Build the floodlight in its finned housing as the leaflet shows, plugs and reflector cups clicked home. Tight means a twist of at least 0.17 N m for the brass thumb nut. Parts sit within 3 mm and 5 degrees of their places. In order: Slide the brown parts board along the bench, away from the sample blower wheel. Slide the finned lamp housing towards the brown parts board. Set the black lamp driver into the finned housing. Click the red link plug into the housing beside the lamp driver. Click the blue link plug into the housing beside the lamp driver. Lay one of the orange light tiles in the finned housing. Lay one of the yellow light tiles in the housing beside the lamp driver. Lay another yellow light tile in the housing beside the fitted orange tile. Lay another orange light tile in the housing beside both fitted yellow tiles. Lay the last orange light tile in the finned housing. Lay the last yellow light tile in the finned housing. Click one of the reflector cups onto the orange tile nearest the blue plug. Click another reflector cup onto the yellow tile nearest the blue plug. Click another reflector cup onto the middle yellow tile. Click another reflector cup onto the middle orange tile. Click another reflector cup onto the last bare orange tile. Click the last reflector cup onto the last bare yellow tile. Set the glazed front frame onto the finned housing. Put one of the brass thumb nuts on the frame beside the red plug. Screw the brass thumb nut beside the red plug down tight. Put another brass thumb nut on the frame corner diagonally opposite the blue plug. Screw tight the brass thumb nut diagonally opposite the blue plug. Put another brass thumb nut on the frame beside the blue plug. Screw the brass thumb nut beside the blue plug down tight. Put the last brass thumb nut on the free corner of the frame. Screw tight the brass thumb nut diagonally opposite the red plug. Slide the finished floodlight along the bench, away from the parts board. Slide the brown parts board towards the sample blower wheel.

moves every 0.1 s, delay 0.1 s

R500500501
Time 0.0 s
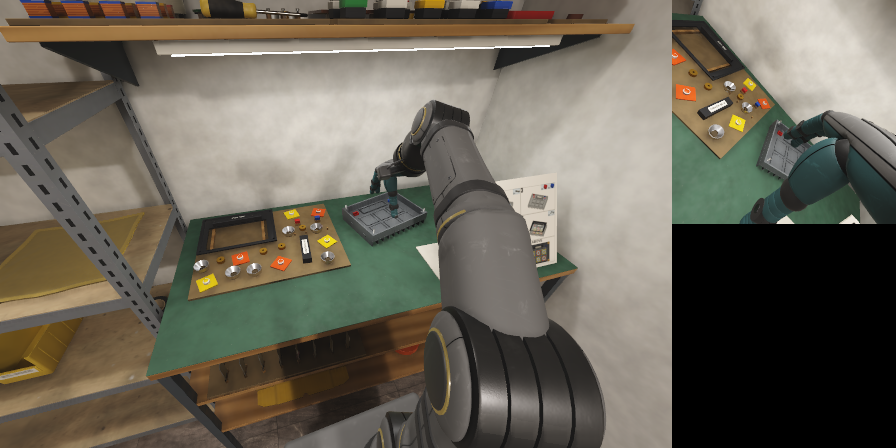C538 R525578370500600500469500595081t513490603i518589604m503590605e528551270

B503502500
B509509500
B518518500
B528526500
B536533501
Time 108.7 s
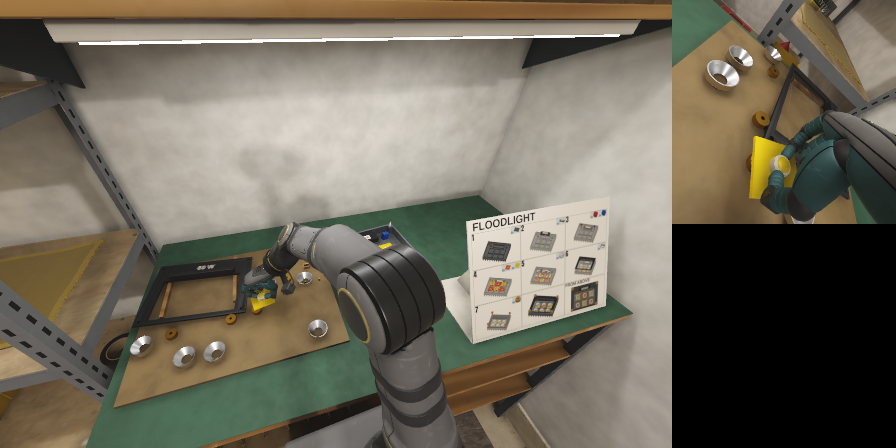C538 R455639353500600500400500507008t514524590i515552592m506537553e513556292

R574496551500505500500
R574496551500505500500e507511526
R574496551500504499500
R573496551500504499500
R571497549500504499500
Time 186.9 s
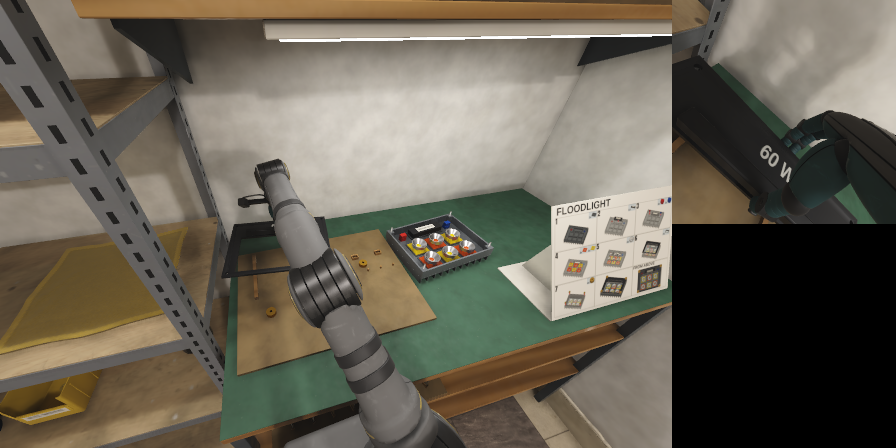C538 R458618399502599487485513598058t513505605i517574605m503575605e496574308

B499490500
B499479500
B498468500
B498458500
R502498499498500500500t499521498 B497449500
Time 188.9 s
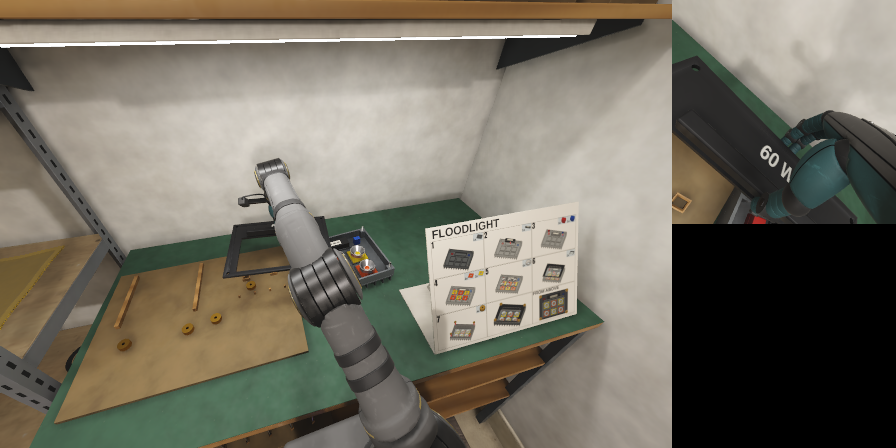C538 R458618399502599486485514598058t512505605i518575605m503575605e496574309

hold
hold
R505496501
R511495501499499500500
R521495503499497500500
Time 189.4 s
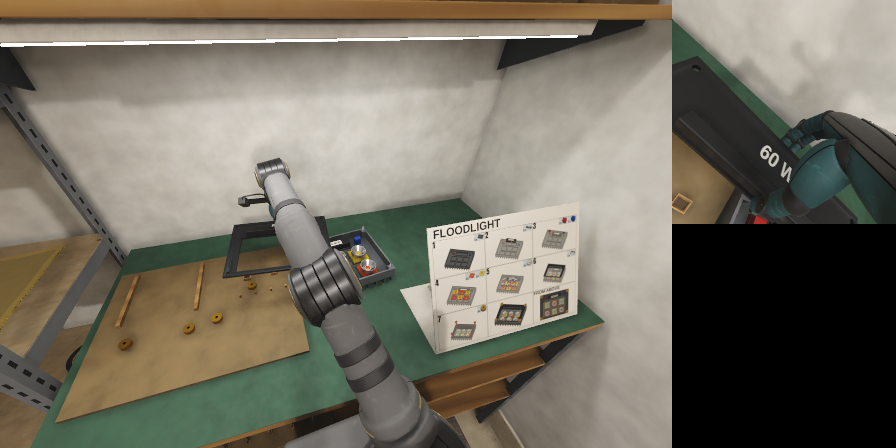C538 R458618399502599486485514598058t512505605i518575605m503575605e496574309

R531497504499496500500
R542500506499494500500
R551503507499492500500
R558504508499490500500
R562506508499489500500
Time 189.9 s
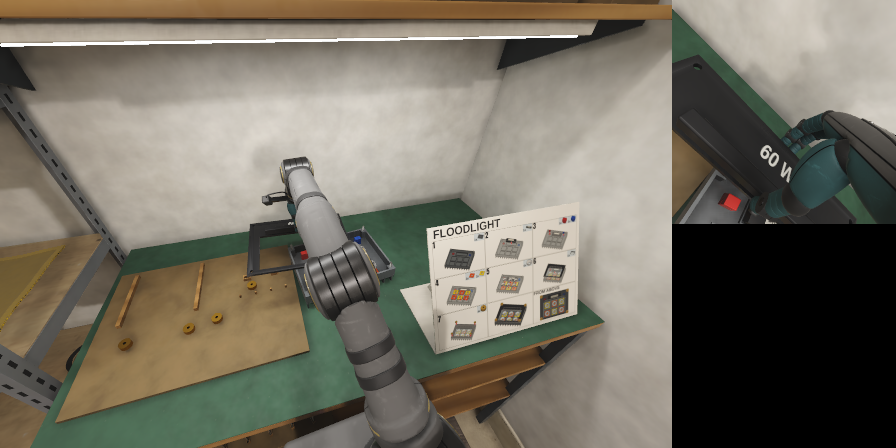C538 R472618401503599486478514596058t512505605i518575605m503575605e502570308

R561510508500490500500
R555515508500491500500
R541521505499493500500
R527525503499494499500t502521498
R514525501
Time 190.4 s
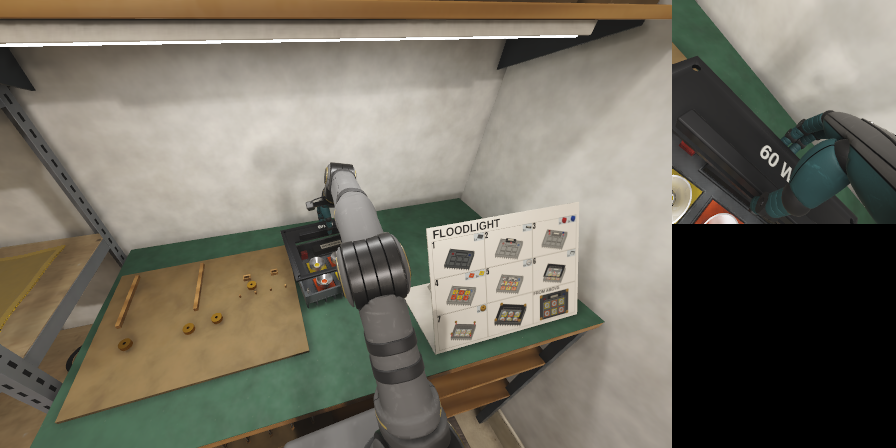C538 R493624404504599487466514593058t512505605i518575605m503575605e511567309

R506521500
hold
R501506500
hold
hold
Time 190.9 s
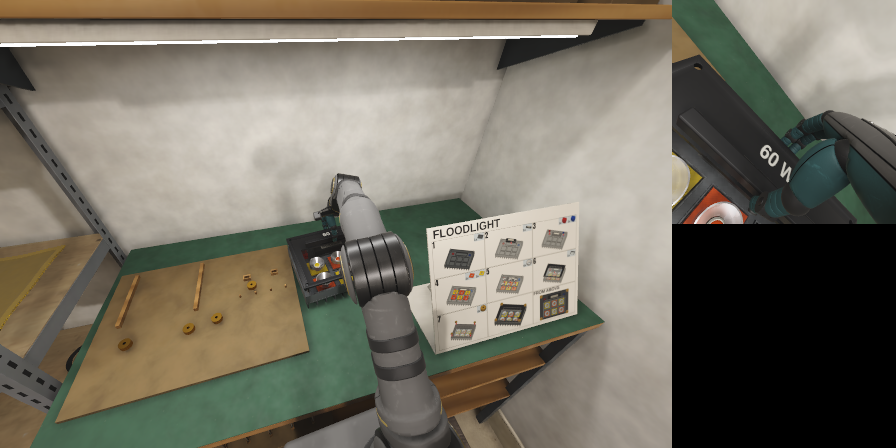C538 R495631405505599487463514592058t513505605i518575605m503575605e513567311

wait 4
R500498499
hold
hold
hold
R500501500499499500500
R500504500
R500506500
R500506500
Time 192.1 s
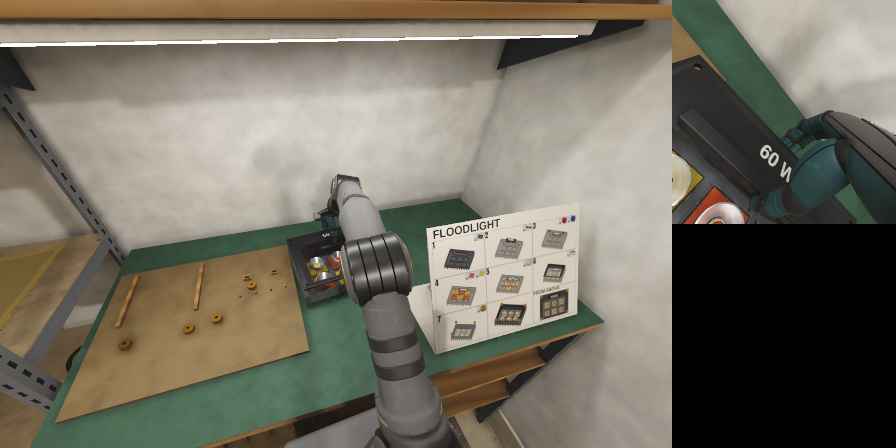C538 R495632405505599487463514592058t513505605i518575605m503575605e513568311

R500506500498500499500
R501505500
R501505500
R501504500
R500503500
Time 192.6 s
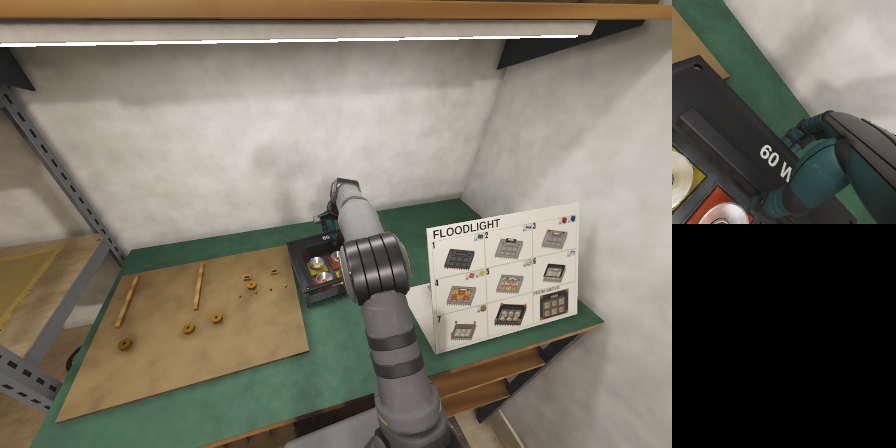C538 R495635405506599486463515591058t513505605i518575605m503575605e513568312

R500501500500500500500
hold
hold
hold
hold
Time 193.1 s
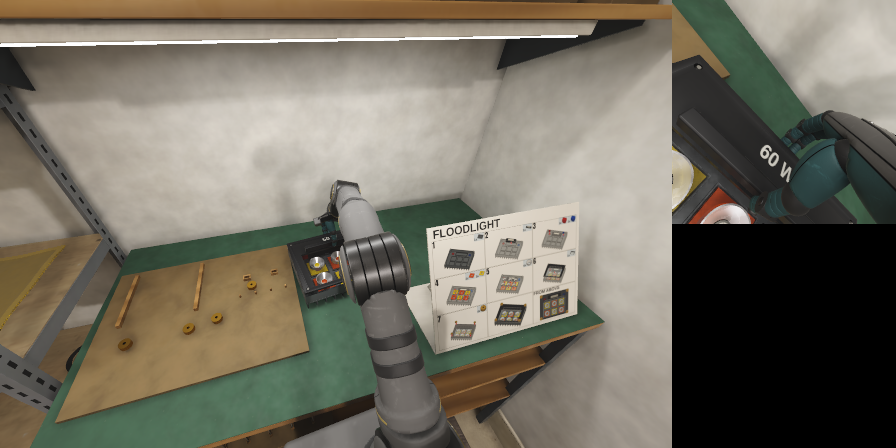C538 R495636405506599486463515592058t513505605i518575605m503575605e513569312

R501501499
R501504499t500521498m500493500
R501506500
R500506500
hold
hold
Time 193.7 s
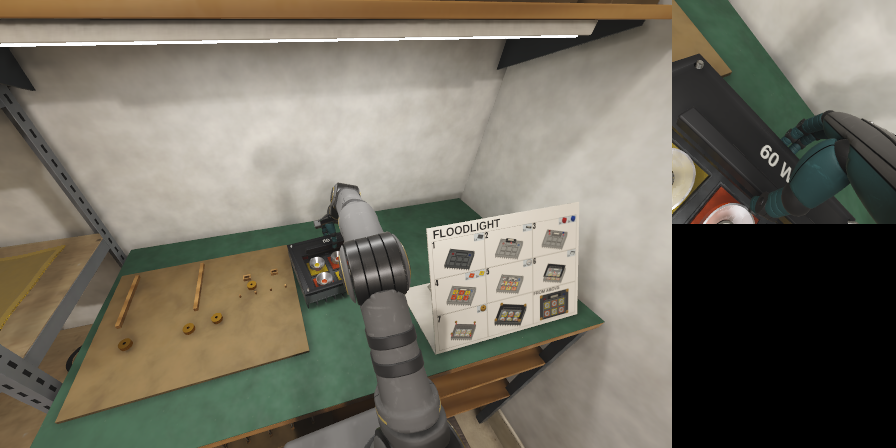C538 R495638405506599486463515592058t513505605i518575605m503575605e512569312

hold
hold
R501500500500500500500t500516499i500488500m500494500
Rt500505500i500496500m500498500
Rt500499500i500501500m500501500
Rt500499500i500501500m500501500
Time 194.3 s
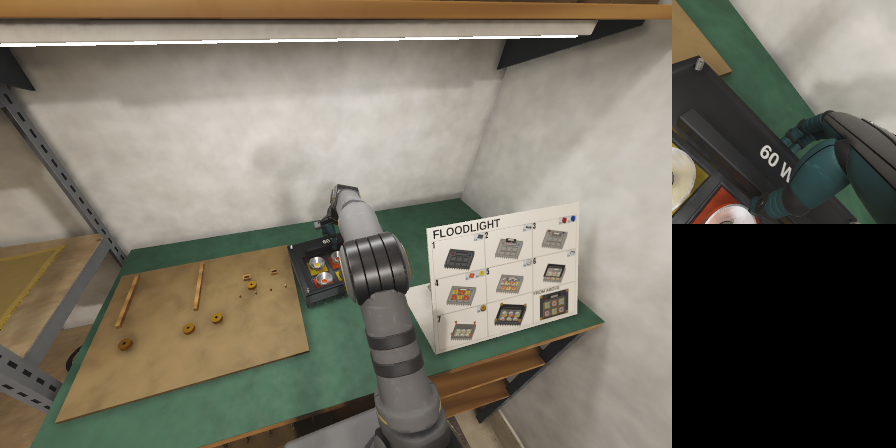C538 R495639405506599487463514592060t513504605i518576605m503576606e513569312

Rt500498500i500502500m500502500
Rt500498500i500502500m500502500
Rt500494500i500505500m500505500
hold
hold
Rt500499500
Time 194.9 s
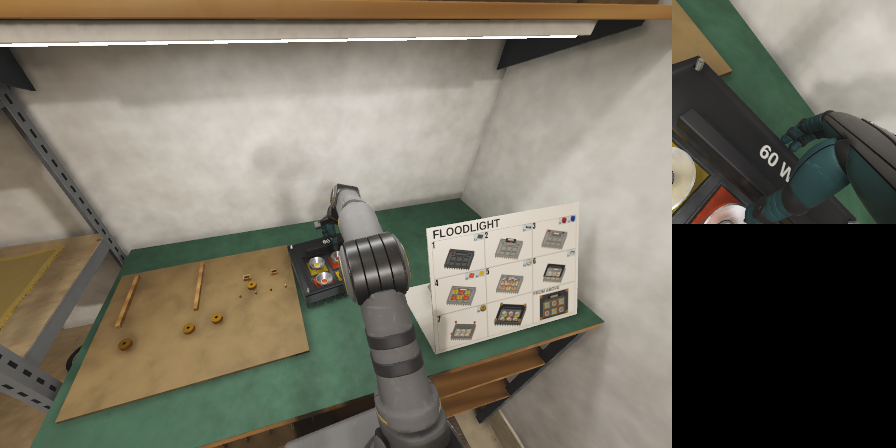C538 R495638405506599486463515592073t513497604i518582605m503582606e512569313

R500498500
R500490500
R500479500
R501470500
R501467499
R501474500
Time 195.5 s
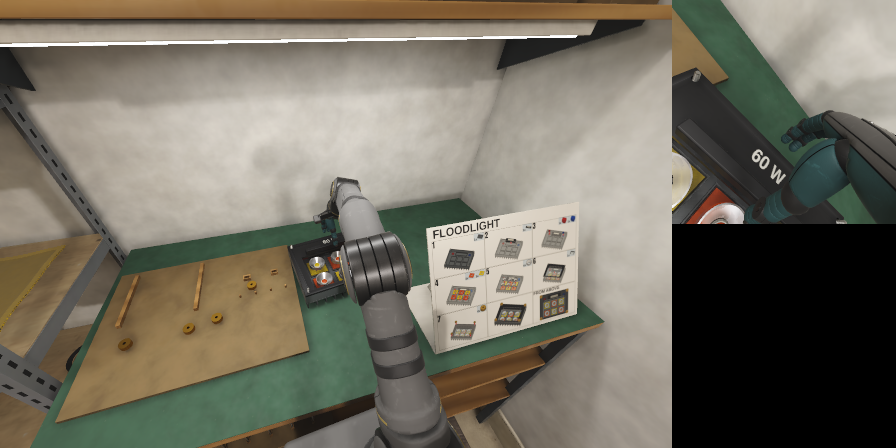C538 R495632405506599486463515592073t512497604i518582605m503582606e513568312

hold
R500493500
hold
hold
hold
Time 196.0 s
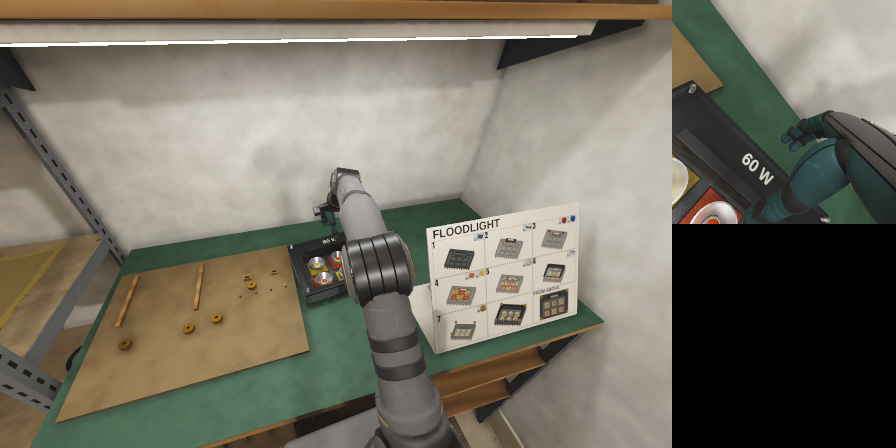C538 R495627405506599486463515592073t512497604i518582605m503582606e513567311

R492497495500498500500t500503500i500496500m500498500
R482494488500497500500t500508500i500490500m500492500
R465496477501494501500t500512500i500488500m500489500
R450500467501492501500i500494500m500490500
R438504459502489501500t500504500i500496500m500495500
R431506454502488501500m500499500
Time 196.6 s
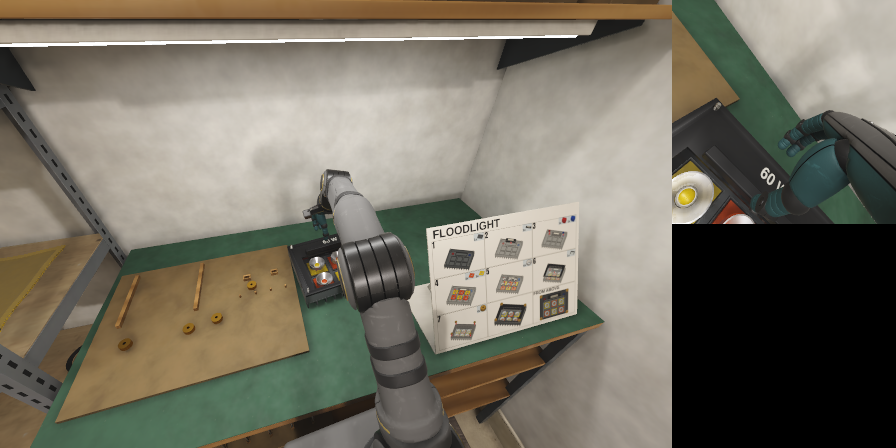C538 R486626399506599487458514590052t513507605i518571605m503572606e511564307

R428507452502486501500t500507500i500493500m500498499
R427508451502485501500t500501500i500498500m500499500
R427508451502484502500t501509499i500494499m500495499e484496480
R427508450502483502500t500498500i500503500m500499500
R427507450502483503500t500498500
